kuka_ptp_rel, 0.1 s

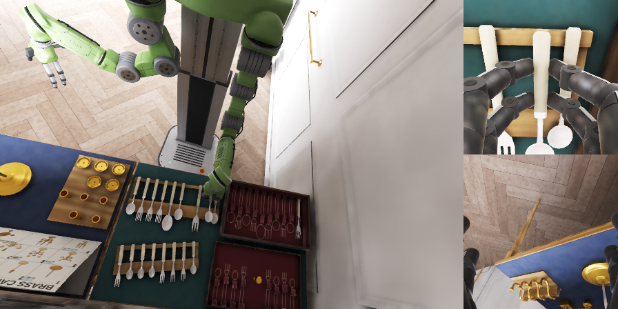R joints 76 -22 77 74 125 142 -13, 188 -620 260, 8 -30 -95, 49 84 -23, 126, tips 18 -74 147, 18 74 147, -18 74 147, -18 -74 147. L joints 1 -5 26 85 131 133 48, 465 203 47, 0 0 -100, -13 99 0, 8, tips 18 12 146, 18 -12 146, -18 -12 146, -18 12 146. Torso joints 739. Base. Camera 767 127 1100, -46 11 -88, -20 95 22

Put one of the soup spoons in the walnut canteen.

L: PTP_REL {A1 2.48, A2 -1.06, A3 2.91, A4 -0.01, A5 -2.62, A6 3.58, A7 -5.35}
L: GRIP(0.0)
